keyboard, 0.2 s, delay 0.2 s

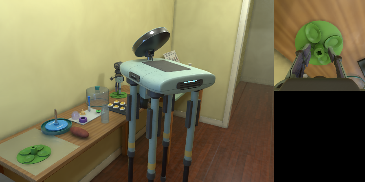R -154 710 2037, 0 100 0, 39 0 -92, 54. Base. Camera 755, 1 33 94, 100 -3 0

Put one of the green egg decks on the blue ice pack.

> x33
